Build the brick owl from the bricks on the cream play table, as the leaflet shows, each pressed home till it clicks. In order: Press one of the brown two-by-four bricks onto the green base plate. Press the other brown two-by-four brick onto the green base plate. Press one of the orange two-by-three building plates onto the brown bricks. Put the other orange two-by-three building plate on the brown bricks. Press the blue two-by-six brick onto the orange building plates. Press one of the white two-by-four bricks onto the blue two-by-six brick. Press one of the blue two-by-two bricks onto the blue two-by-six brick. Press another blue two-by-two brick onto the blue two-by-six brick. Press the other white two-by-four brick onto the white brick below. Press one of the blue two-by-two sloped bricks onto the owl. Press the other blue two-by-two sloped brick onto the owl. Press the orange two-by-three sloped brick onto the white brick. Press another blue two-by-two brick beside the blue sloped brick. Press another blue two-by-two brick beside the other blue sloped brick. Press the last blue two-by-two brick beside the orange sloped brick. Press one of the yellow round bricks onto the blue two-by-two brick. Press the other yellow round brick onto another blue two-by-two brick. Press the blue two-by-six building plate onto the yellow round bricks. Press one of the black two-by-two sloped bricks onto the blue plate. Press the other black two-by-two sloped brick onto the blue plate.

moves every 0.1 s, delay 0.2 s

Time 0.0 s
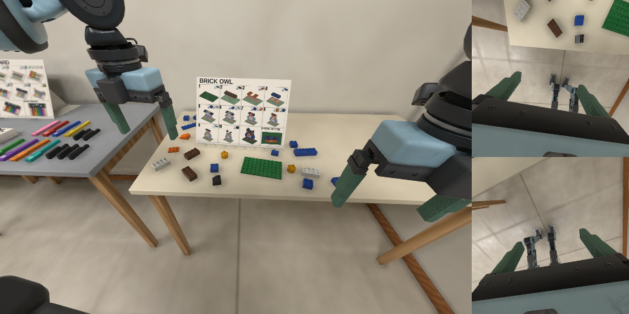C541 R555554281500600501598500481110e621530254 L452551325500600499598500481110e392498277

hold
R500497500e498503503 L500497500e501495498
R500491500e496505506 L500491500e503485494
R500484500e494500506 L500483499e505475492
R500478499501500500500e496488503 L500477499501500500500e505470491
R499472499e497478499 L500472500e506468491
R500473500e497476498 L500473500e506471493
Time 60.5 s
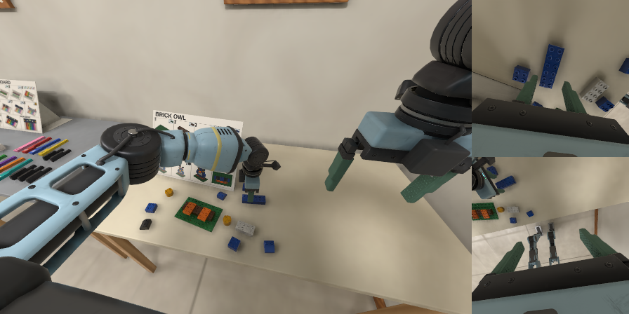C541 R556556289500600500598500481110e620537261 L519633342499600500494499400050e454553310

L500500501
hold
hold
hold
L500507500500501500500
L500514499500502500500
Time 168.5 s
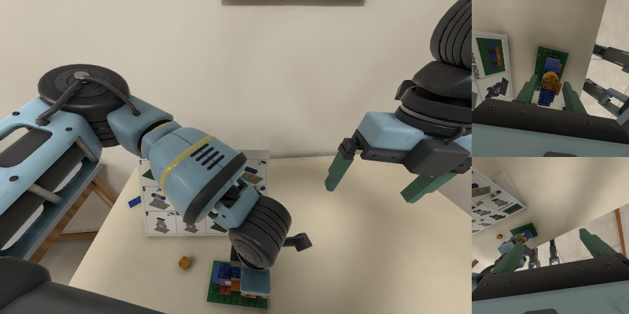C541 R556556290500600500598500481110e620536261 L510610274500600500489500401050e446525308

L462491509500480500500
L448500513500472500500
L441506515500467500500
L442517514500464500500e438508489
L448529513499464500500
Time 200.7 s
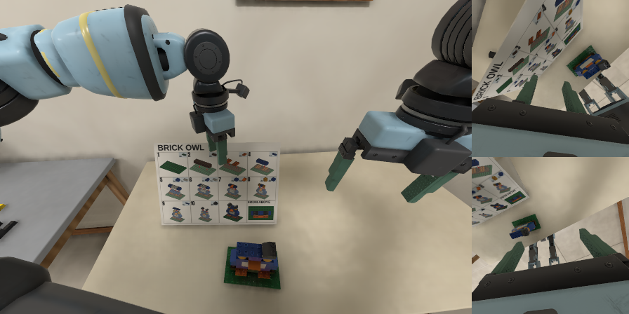C541 R556555289500600501598500481110e620536261 L490568325500600500547500412050e416515302

B555524501
B550521501
B544519500
L501499498 B535515500
B525511500
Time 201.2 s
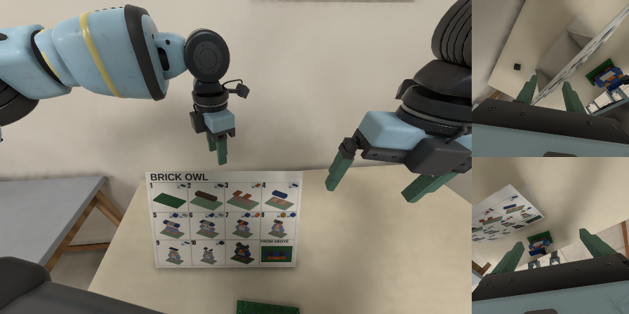C541 R556555289500600500598500481110e620536260 L490568325500600500547500412050e416515302

B514506500
hold
hold
hold
hold
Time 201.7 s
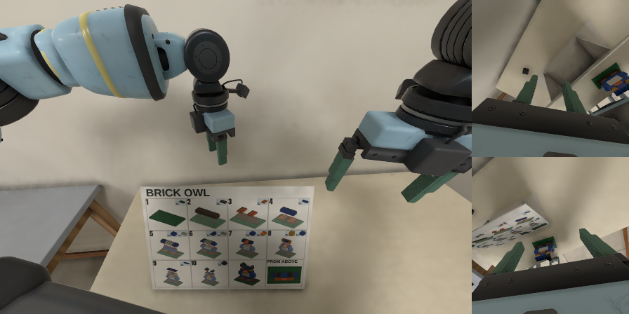C541 R556555289500600500598500481110e620536261 L490568325500600500547500412050e416515302

hold
hold
hold
hold
L495509502
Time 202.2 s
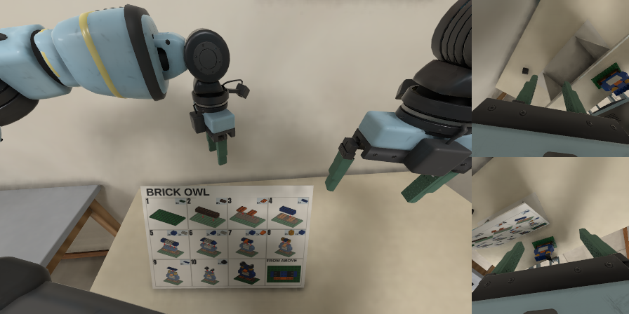C541 R556555289500600500598500481110e620536261 L490568325500600500547500412050e416515302

L488519504
L480532506
L475541508
L472546509e477520498
L472547509
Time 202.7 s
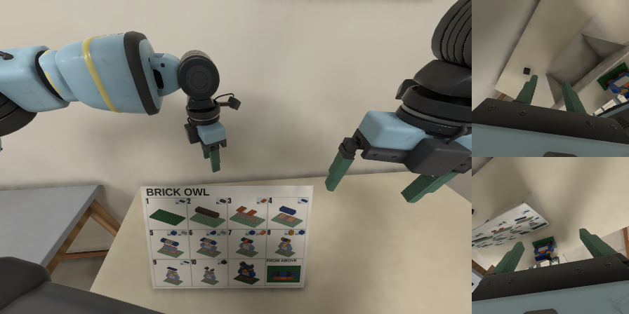C541 R556555289500600500598500481110e620536261 L481583328500600500547500412050e409522303

L472546508
L471546509
L472546509
L472547509e484521495
L472546509e487518495
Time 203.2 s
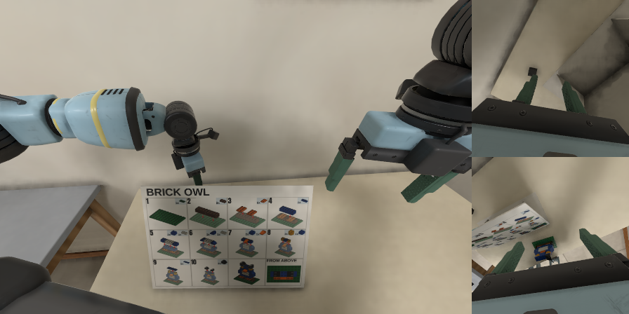C541 R556555289500600500598500481110e620536261 L467606332500600500547500412050e398535301

L472545509
L473543508
L477538507
L483527506
L490517503
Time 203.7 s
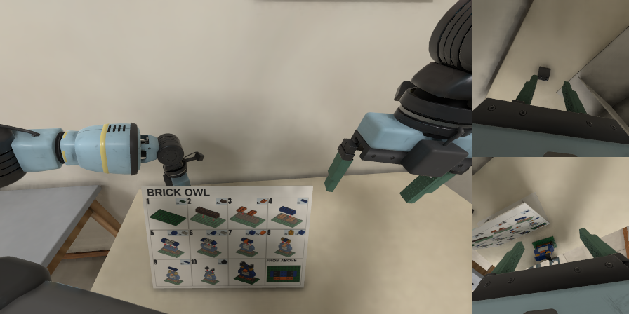C541 R557556290500600500598500481110e620536261 L453629337500600499547499412050e392546299

L496507501
hold
hold
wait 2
L499507501500500500506
L498514501
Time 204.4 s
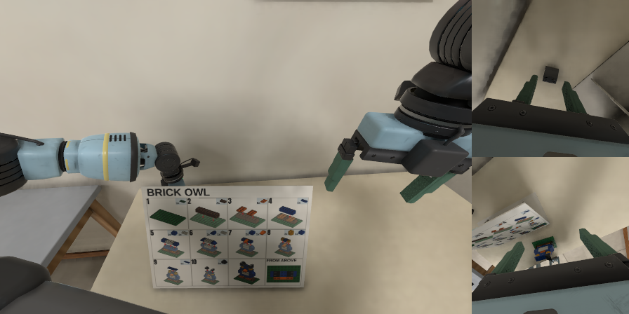C541 R557556290500600500598500481110e620536261 L450634338500600500547500412050e391548298

L498519501500501501500e504506503
L499519501e506505504
L500515500
L500509500500500500465
hold
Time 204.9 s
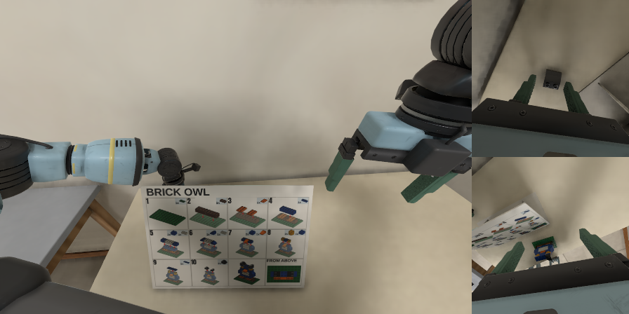C541 R556555289500600500598500481110e620536261 L450641338500600500546500411056e393551299

L500501500
hold
hold
hold
hold
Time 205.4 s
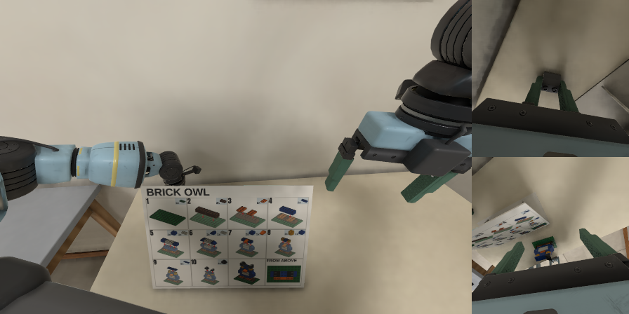C541 R556556289500600500598500481110e620536261 L450643338500600500546500411031e394551299

hold
L500499500
L500491500
L501479500
L507463497500501500500
L515450494500502500500e497477498
L523444492500504500500e503473501
L528444490500506500500e508473503
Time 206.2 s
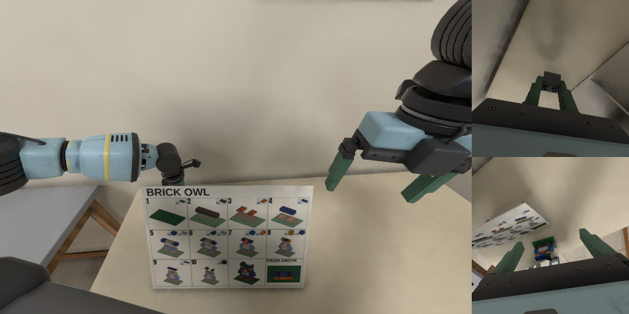C541 R557555289500600500598500481110e620536261 L453628337500600500544500410031e392545298

L530444488500508500500e512473504
L529444487499509500500e513474504
L529444486499509500500e514475503
L528445485500509500500e515474502
L528444484500509500500e517472501
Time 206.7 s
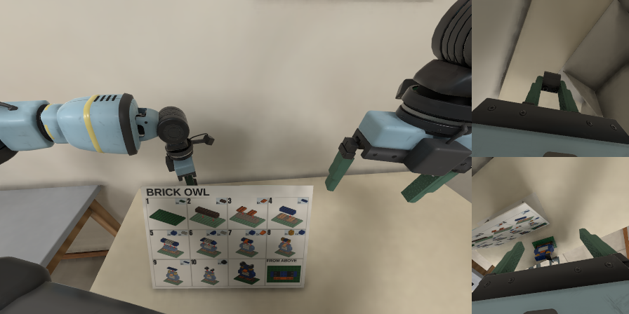C541 R556556289500600500598500481110e620536261 L468598330500600500531500405031e398531300

L528445482499509500500e520473501
L531451479499508500500e524475502
L535461473500508500500e526477502
L539478465500508500500e530482504
L541492458500509500500e532487505
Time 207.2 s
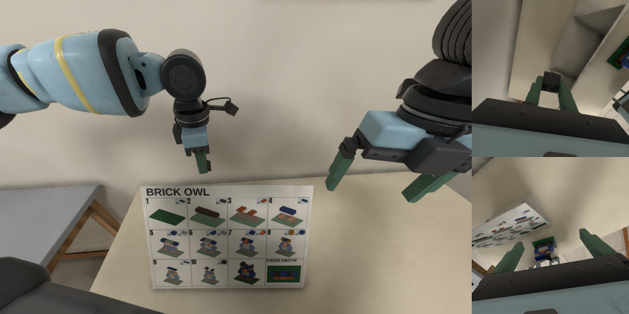C541 R556555289500600500598500481110e620536261 L484571319500600500516500401031e409516300

L538501455500508500500e532489504
L533508454499508500500e531493504
L527521457499508499500e528500505
L521536459500508499500
L517547462500508500500
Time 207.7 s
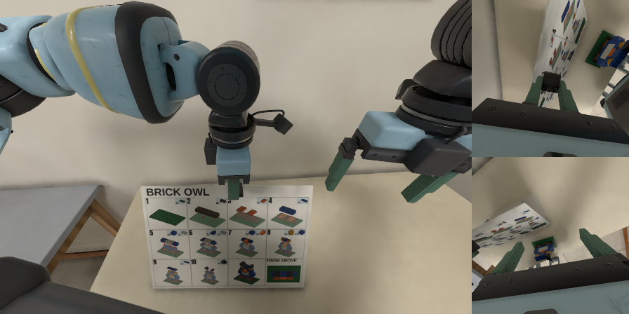C541 R556555289500600501598500481110e620536261 L503573296500600500500500400031e426511303

L515548466500507500500
L512544470499505500500
L509535476e524512504
L507524484
L504514490
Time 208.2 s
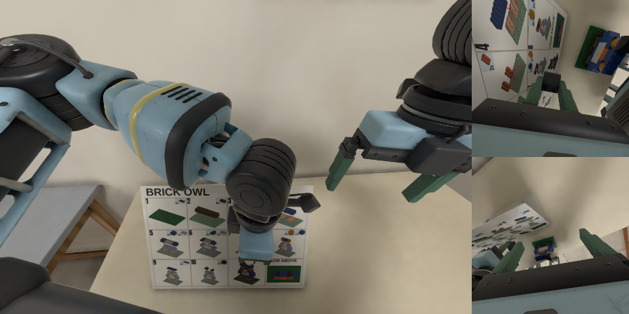C541 R556555289500600500598500481110e620536261 L510597277499600500490500401031e441520307

L502507495
hold
hold
hold
B496499500
B485496500
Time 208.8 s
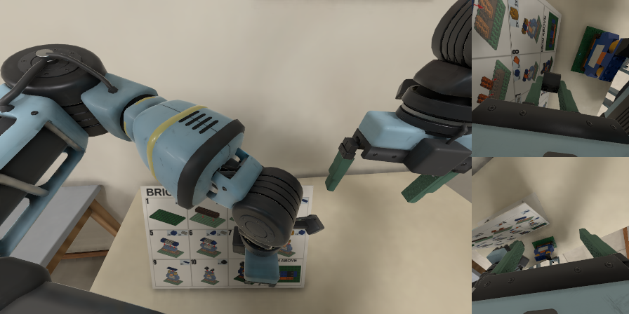C541 R556555289500600500598500481110e620536261 L511600275500600500490500401031e445521307

B470491500
B457487500
B449485499
B447485499
B451486500
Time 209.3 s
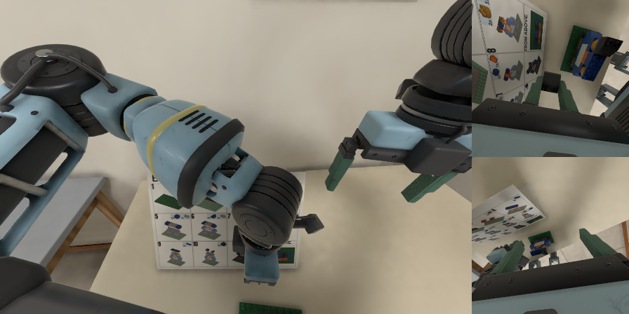C541 R556555289500600500598500481110e619536264 L511600276500600500490500400031e444521310

B461488500
B476493500
B491497500
hold
hold
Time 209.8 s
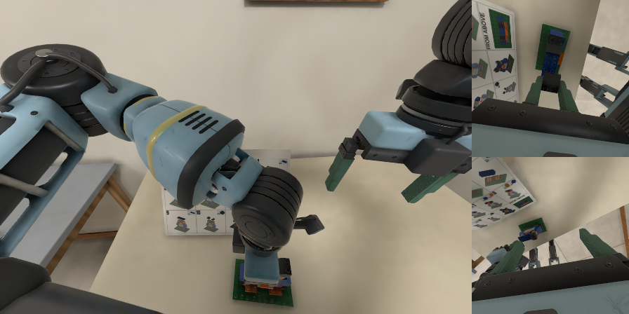C541 R556555290500600501598501481110e620536262 L511600276500600500490500400031e444521308

hold
L500499498
hold
hold
L500501501
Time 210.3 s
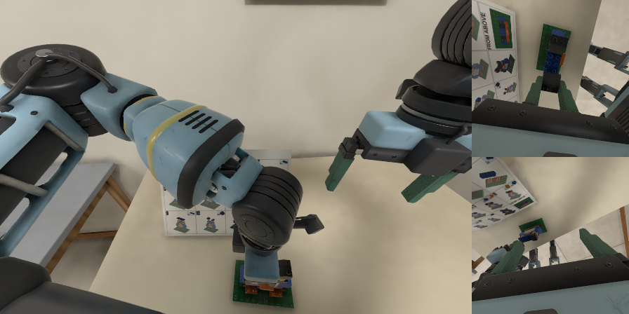C541 R556555289500600501598500481110e620536261 L511600276500600500490500400031e444521307

L499505501
L499509501500500501500
L499513501
L500514501
L500513500
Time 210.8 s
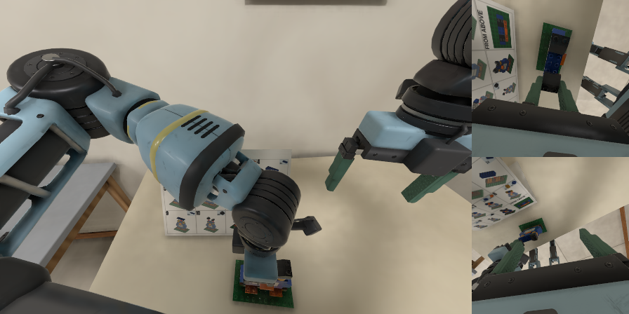C541 R556555289500600500598500481110e620536261 L511603276499600500490499401031e445523308

L500510500
L500507500
L500505500
L500506500
L500507500
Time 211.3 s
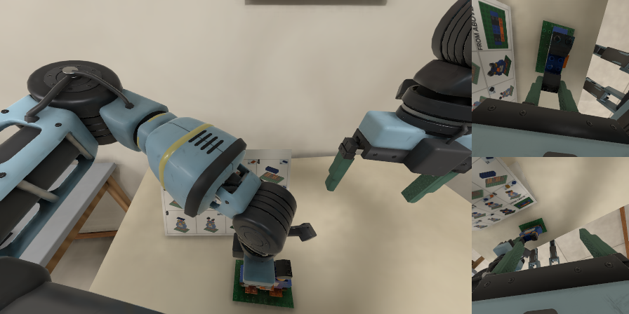C541 R556555289500600500598500481110e620536261 L511608276499600500490500401031e446526308

L500508500
L500508500
hold
hold
L500504500
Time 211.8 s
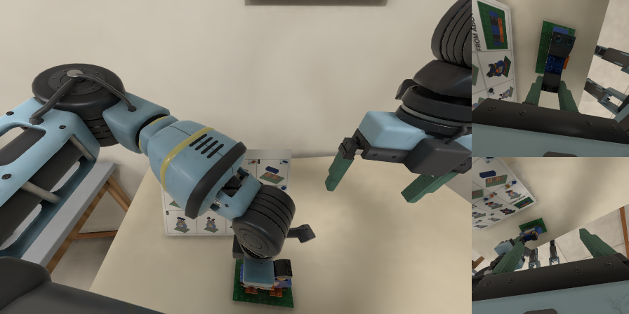C541 R556555289500600500598500481110e620536261 L511609276500600500490500401031e446527309

L500502500
L500501500
hold
hold
L500501500500500501519
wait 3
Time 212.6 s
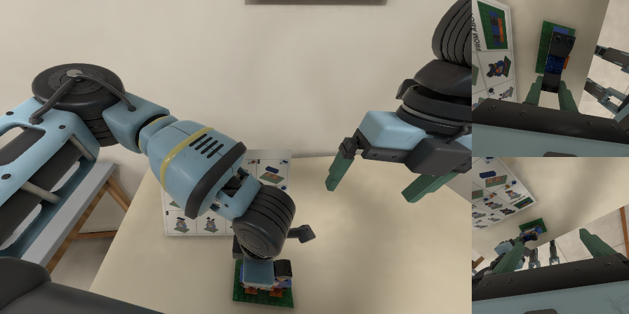C541 R556555289500600500598500481110e620536261 L511609276499600500490500401045e447527308

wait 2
L500496499
L500488499e498492498
L499477500500500500520e494483496
L497467501
L489465502
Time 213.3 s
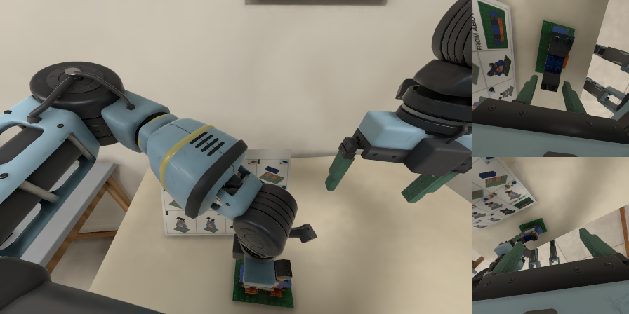C541 R556555289500600500598500481110e620536261 L511606276499600500490500401050e446523307

L476469504
L468476506
L468481506
L474487505500500500500e468493494
L483492503
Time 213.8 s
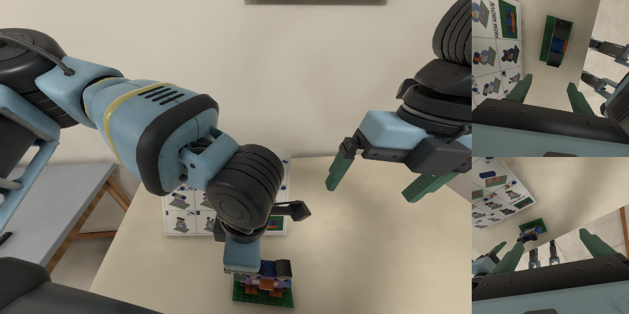C541 R556555289500600500598501481110e620536261 L500590278499600500490500401070e429516305

L491496502
hold
hold
L500500500
hold
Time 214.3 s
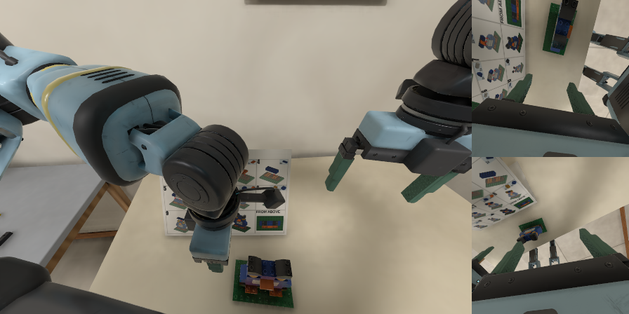C541 R556555289500600500598500481110e620536261 L494587279499600500490500400070e423515304

hold
hold
hold
hold
hold
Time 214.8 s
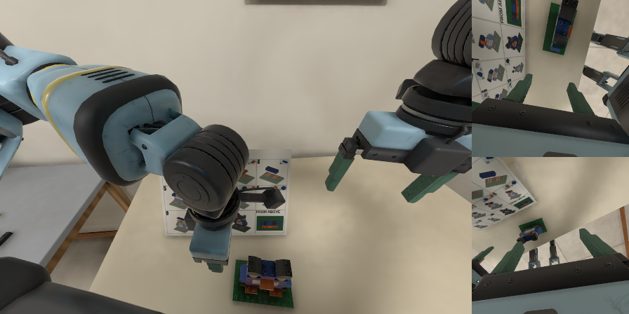C541 R556555289500600500598500481110e620536261 L494587279499600500490500400070e423515304

hold
hold
hold
hold
hold
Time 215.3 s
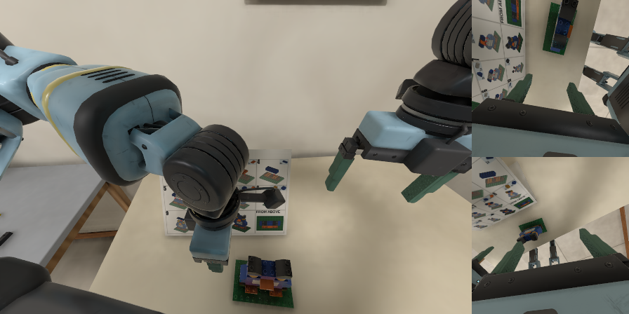C541 R556555289500600500598500481110e620536261 L494587279499600500490500400070e423515304

done
